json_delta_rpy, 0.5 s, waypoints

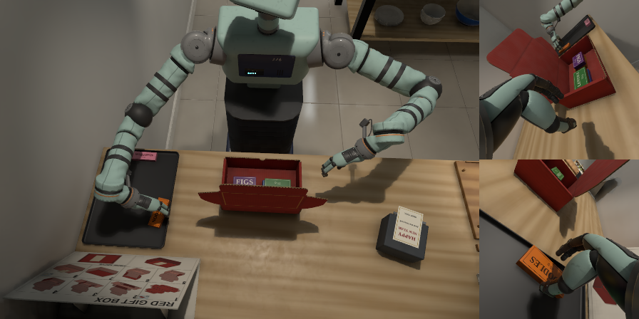R 580 -344 903, 1 -1 -100, 22 98 0, 53, tips 13 6 104, 17 72 105, 3 73 105. L 451 221 1013, 6 -13 -99, -42 90 -14, 40, tips 13 -13 105, 18 -65 105, 4 -66 105. Base. Camera 870 -21 1924, -43 -5 -90, -6 100 -3

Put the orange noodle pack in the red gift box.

{"right": {"position": {"x": -1.6, "y": -6.8, "z": -19.7}, "rotation": {"roll": 0.1, "pitch": 0.5, "yaw": 0.4}, "grip": 0.60, "thumb": {"thumb_x": 0.0, "thumb_y": 2.2, "thumb_z": 0.1}, "index": {"index_x": 0.0, "index_y": -1.8, "index_z": 0.0}, "middle": {"middle_x": 0.0, "middle_y": -2.6, "middle_z": 0.0}}, "left": {"position": {"x": -0.1, "y": 0.2, "z": -0.1}, "thumb": {"thumb_x": 0.1, "thumb_y": 0.2, "thumb_z": 0.0}}}
